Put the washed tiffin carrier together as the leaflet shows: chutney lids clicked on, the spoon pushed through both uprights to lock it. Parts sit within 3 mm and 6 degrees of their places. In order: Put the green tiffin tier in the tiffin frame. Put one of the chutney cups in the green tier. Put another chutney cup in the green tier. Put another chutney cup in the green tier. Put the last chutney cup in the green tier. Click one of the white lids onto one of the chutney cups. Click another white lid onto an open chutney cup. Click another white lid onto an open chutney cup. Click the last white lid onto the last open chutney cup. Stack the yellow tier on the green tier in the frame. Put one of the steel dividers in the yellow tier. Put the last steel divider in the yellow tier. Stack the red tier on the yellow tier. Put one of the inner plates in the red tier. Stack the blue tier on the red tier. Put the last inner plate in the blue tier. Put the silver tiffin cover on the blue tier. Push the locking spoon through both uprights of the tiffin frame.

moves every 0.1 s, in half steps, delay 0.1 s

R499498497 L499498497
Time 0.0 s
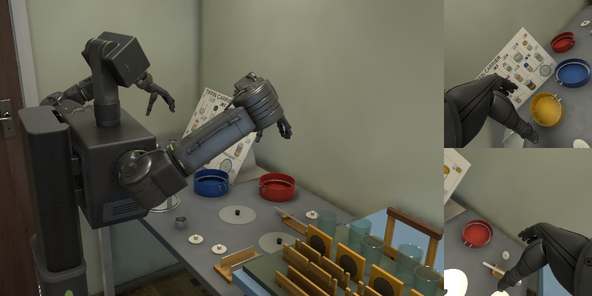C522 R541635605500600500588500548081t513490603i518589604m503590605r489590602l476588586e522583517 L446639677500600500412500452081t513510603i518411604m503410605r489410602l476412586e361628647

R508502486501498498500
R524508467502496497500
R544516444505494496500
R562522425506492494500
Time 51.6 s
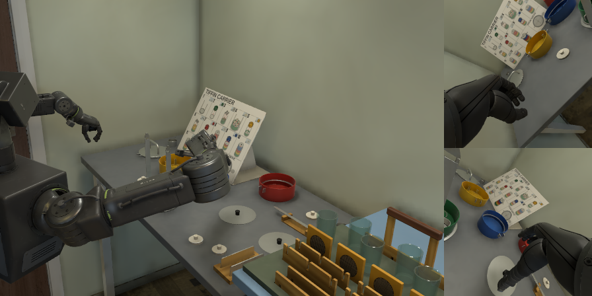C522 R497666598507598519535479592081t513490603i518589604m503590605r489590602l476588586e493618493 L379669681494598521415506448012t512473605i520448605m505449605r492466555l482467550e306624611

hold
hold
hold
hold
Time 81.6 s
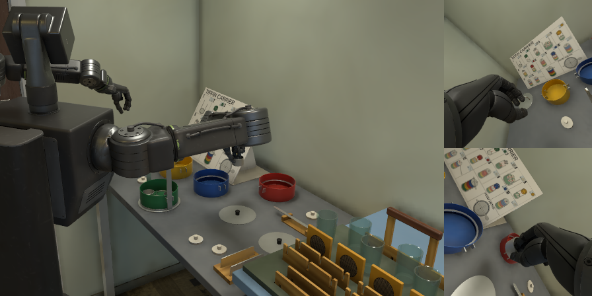C522 R512662624521598505554484583000t513535604i520546605m505546605r492536547l482535543e520601533 L416630656511598517449521417012t512473605i520449605m505449605r492467556l482468550e329584601

R387460559502484501500e447482571
R386462554502482501500
R381472546502480501500
R377482533500480500500
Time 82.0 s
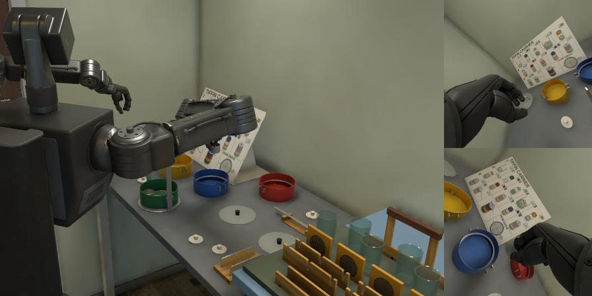C522 R492656634520598507545484588000t513535604i520546605m505546605r492536547l482535543e512598545 L416631656511598517449521417012t512473605i520449605m505449605r492467556l482468550e329584601

R372496518500480500500
R374516499500480500500e450506547
R376532483502482501500e453514542
R384546465502484501500e459520534
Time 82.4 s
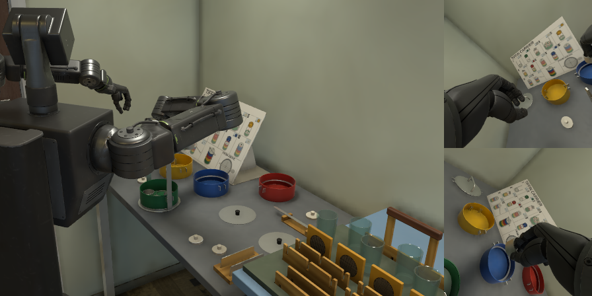C522 R469656637519598509534484593000t513535604i520546605m505546605r492536547l482535543e503598554 L416630656511598517449521417012t512473605i520449605m505449605r492467556l482468550e328584601

R392558451502484501500e462516529
R402566441499484502500e464510526
R409570434499484502500e468524523
R413572431499484502500e470546520
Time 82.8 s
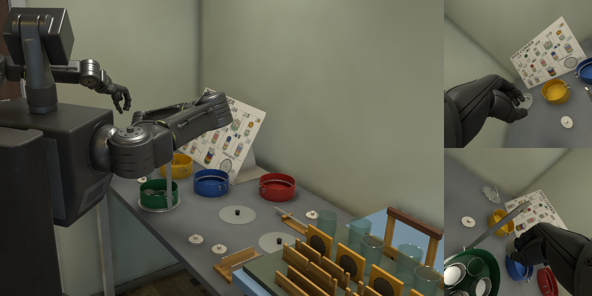C522 R450667630518598512525484595000t513535604i520546605m505546605r492536547l482535543e496600560 L416630656511598517449521417012t512473605i520449605m505449605r492467556l482468550e329584601

R420572435500486500500
R450570459500486500500
R486560488500488500500
R528540516
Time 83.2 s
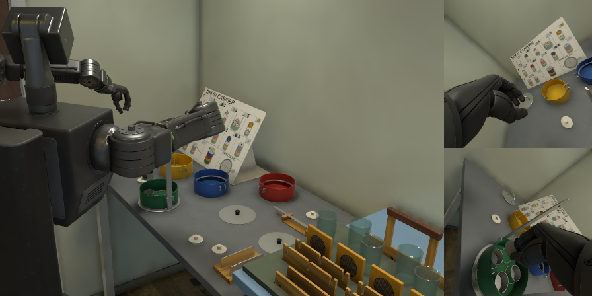C522 R438679620517598513517484597000t513535604i520546605m505546605r492536547l482535543e491608563 L416630656511598517449521417012t512473605i520449605m505449605r492467556l482468550e329584601

R553518533
R560504540e520492489
R552498535
R532498521
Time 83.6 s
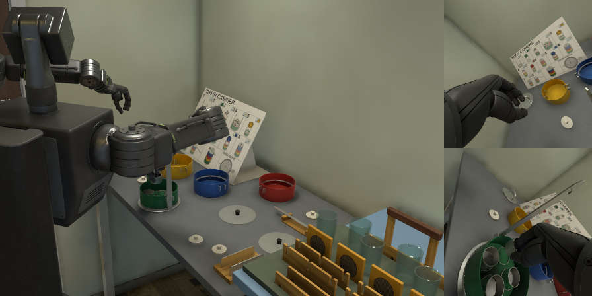C522 R446684626516598513515484598000t513535604i520546605m505546605r492536547l482535543e493611561 L416630656511598517449521417012t512473605i520449605m505449605r492467556l482468550e329584601

R514496508
hold
hold
hold
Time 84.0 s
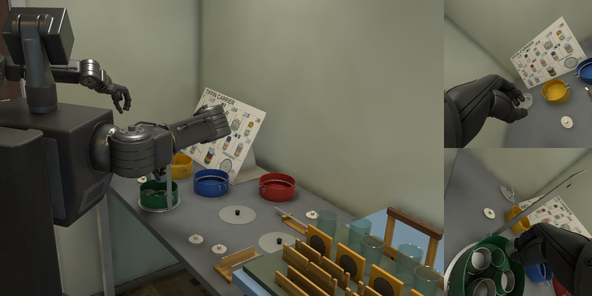C522 R449683628516598513515484598000t513535604i520546605m505546605r492536547l482535543e495610560 L416630656511598517449521417012t512473605i520449605m505449605r492467556l482468550e328584601

hold
Rt501516494r499501500
R501500498
R502500497
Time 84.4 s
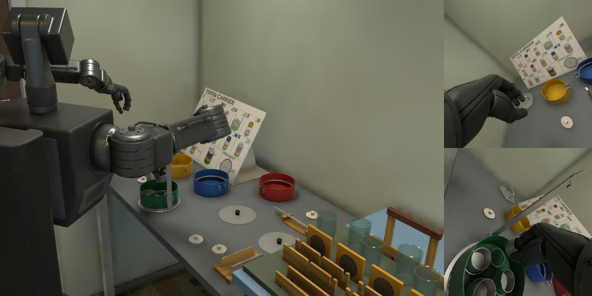C522 R449683628516598513515484598000t512535604i520546605m505546605r491536547l482535543e495610560 L416630656511598517449521417012t512473605i520449605m505449605r492467556l482468550e328584601

hold
hold
R501498498
hold
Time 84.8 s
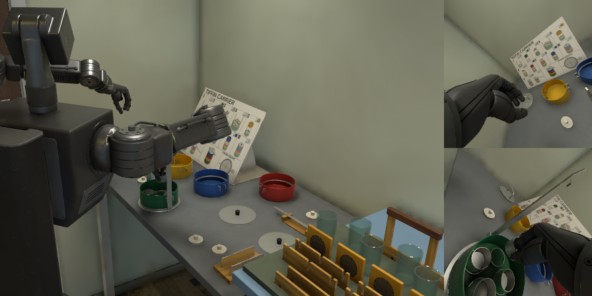C522 R449683628516598513515484598000t512534605i519545605m505546605r491536547l482535543e495610560 L416630656511598517449521417012t512473605i520449605m505449605r492467556l482468550e328584601

R501498498
R501510498495498501500
R503530499485498505500
R504548500482498508500
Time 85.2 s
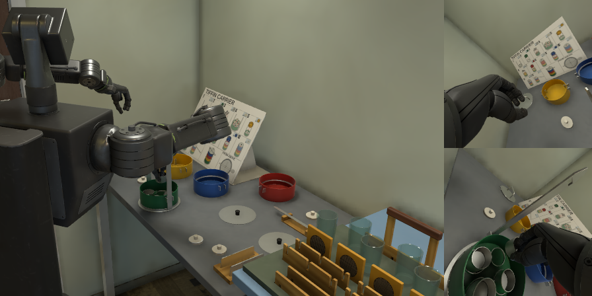C522 R449684628516598512514486598000t512534605i519545605m505546605r491536547l482535543e495610560 L416630656511598517449521417012t512473605i520449605m505449605r492467556l482468550e329584601

R503556502484500512500
R502550501490500510500
R501534498
R501518498
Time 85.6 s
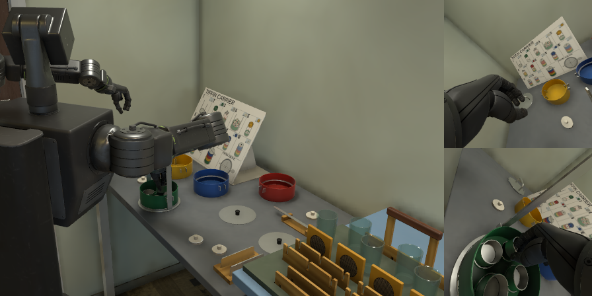C522 R450694628510599502515496599000t512534605i519545605m505546605r491536547l482535543e494615560 L416630656511598517449521417012t512473605i520449605m505449605r492467556l482468550e329584601

R503508499505500496500
R503506499507500492500e490504506
R499506497508500491500
R498506496507500492500
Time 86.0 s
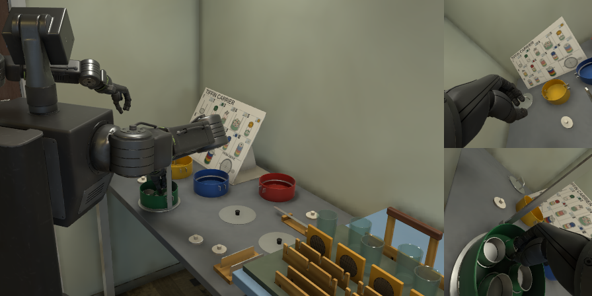C522 R450696629512599504515494599000t512534605i519545605m505546605r491536547l482535543e493617561 L416630656511598517449521417012t512473605i520449605m505449605r492467556l482468550e328584601

R498506496506500494500
R499504497
R499502497502500497500
Rt502518492i499493497m499493496
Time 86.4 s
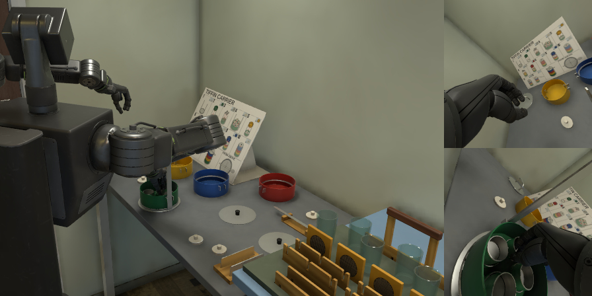C522 R450697628516598507514490599000t512534605i519545605m505545604r491536547l482535543e492618561 L416630656511598517449521417012t512473605i520449605m505449605r492467556l482468550e329584601

hold
hold
Rt501513495i499495498m500494497 Lt500502500i500498500m500497500
Rt500504499i500498499m500498499 Lt500506500i500494500m500494500
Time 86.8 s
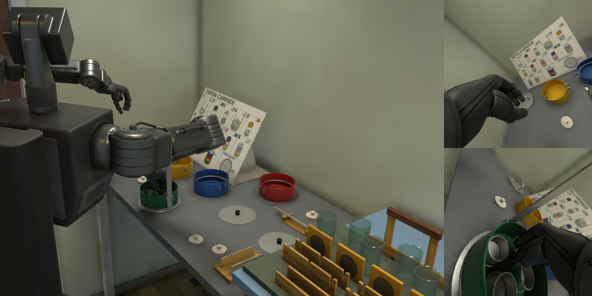C522 R450697628517598507514490599000t512534604i520545605m504546605r491536547l482535543e491618561 L416630656511598517449521417012t512473605i520449605m505449605r492467556l482468550e329584601

Rt500499500i500501500m501500500 Lm500494500
Rt500499500i500501500m500501500
Rt500498500i500502500m500502500
Rt500498500i500503500m499503500
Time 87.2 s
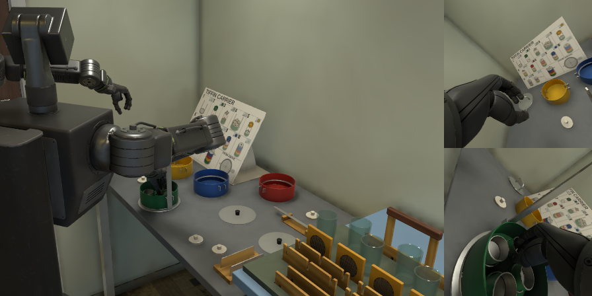C522 R450697628517598507514490599002t512532605i520547605m505547605r491536547l482535543e491618561 L416630656511598517449521417023t512479605i520443605m505443605r492467556l482468550e328584601

Rt500494500i500505500m500505500r500499501l500500501
Rt501495499i500505500r500500503l501498502
Ri500502500m501502500r500498505l500499504
Rt501499499r500499503l500499503
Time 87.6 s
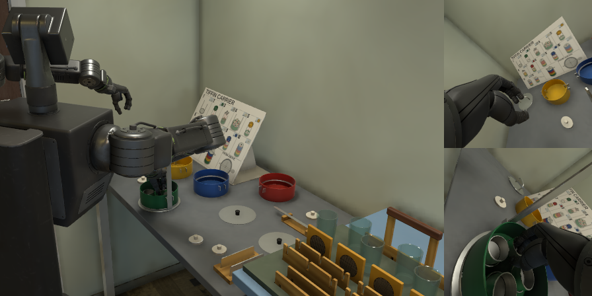C522 R450697628517598507514490599012t512527604i520551605m505552605r491536549l482534544e491618561 L416630656511598517449521417024t512479605i520443605m505442605r492467556l482468550e328584601

R501494498t500500501r501498503 L501502498
R501472498r501499503l500500501 L506524501498500499500
R499446495l501500501 L511550504497500498500
R488426489r500500503l501500503e512454500 L518580508493500496500
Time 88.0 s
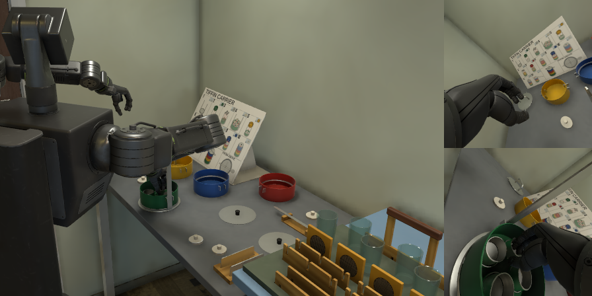C522 R450695628516598507514490598012t513527605i520551605m505552605r492534553l481533547e492617561 L416633656511598517449520416024t512479605i520443605m505442605r492467556l482468550e329585602

R474424478t500500499e505450503 L523598513491500495500
R445444455e493466508 L526612515490500497500
R425470429e481488512 L525614517491500495500
R442488404501500503500e495486504 L526616515491500495500
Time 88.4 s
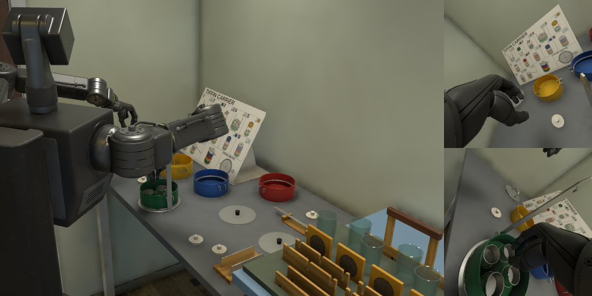C522 R444683624516598508514490598012t513527604i520551605m505552605r492534556l482533550e493609561 L420650659513598511449516415024t512479605i520443605m505442605r492467556l482468550e333593605

R482494388502500504500e517474491 L526616515490500494500
R532496385504498505500e555474465 L526616515491500495500e534542508
R572496391503498506500e584482442 L527616513491500495500e556566507
R599496405505498507500 L525612512493500496500
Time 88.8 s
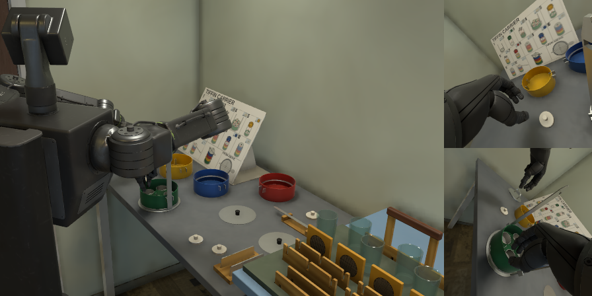C522 R441682606514598511514488598012t513527604i520551605m505552605r492534556l482533550e495606560 L425671662517599505449513415024t512479605i520443605m505442605r492467556l482468550e341603607

R613496420505498507500 L520606509493500496500
R622496446505498507500 L512588507
R628496475507498508500 L506570501
R628496510507498508500e576514368 L503540499e519530495
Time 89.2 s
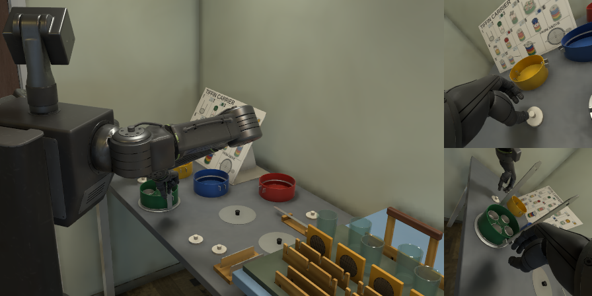C522 R461681594509599514513485598012t513527604i520551605m505552605r492534556l482533550e514605543 L428689664518598501449510414024t512479605i520443605m505442605r492467556l482468550e350615607

R627496536506498506500 L499518497e511510497
R621496554506498506500 L498504499e507502500
R613494561507498504500
R592494553506500506500
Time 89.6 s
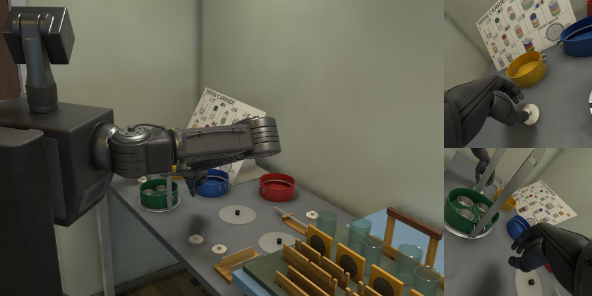C522 R483681600505598518512482598012t513527604i520551605m505552605r492534556l482533550e525605523 L428692664518598501450510414024t512479605i520443605m505442605r492467556l482468550e352618607

R568494539
R538494522503500502500
hold
R502498501
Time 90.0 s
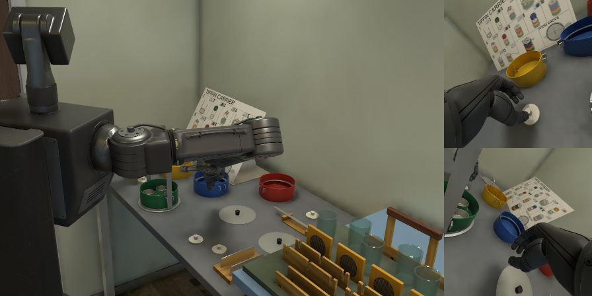C522 R494680607502598520512480597012t513527604i520551605m505552605r492534556l482533550e526604520 L428693664518598501450510414024t512479605i520443605m505442605r492467556l482468550e352618607

hold
hold
hold
hold
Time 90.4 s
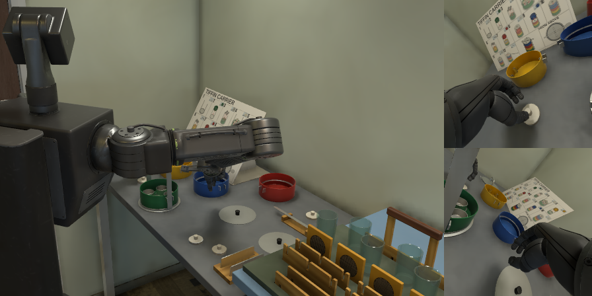C522 R495680607503598520512480597012t513527604i520551605m505552605r492534556l482533550e526604520 L428693664518598501450510414024t512479605i520443605m505442605r492467556l482468550e352618607

R496498500
hold
hold
hold
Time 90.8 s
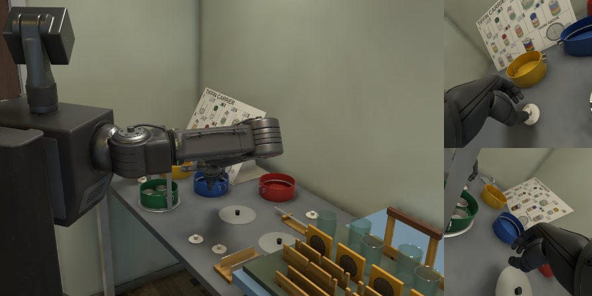C522 R494680607503598520512480597012t513527604i520551605m505552605r492534556l482533550e526604520 L428693664518598501450510414024t512479605i520443605m505442605r492467556l482468550e352618607

hold
L499516497
L498532499499502497500
L498542499
